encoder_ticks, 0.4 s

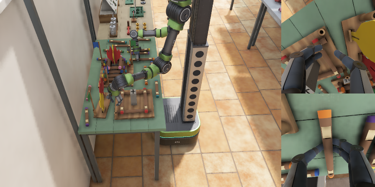R joints 4 -12 100 37 -96 89, 355 -183 838, -10 -5 -99, 1 -100 5, 18, tips 0 -18 144, 12 17 146, -12 17 146. L joints 35 13 89 36 -85 115, 523 448 943, 0 0 -100, 84 -54 0, 30, tips 0 24 145, 12 -23 146, -12 -23 147. Torso joints 748. Base. Camera 325 1640 2203, 1 -71 -71, -100 3 -4
2098,1909,3185,2469,961,3056,18,0,-18,144,12,17,146,-12,17,146,2442,2197,3060,2462,1080,3357,30,0,24,145,12,-23,146,-12,-23,147,748,0,0,2048

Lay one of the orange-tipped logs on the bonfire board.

2098,1902,3275,2477,895,3108,3,0,3,136,12,1,139,-12,-1,139,2442,2197,3060,2462,1080,3356,30,0,24,146,12,-23,146,-12,-23,147,748,0,0,2048
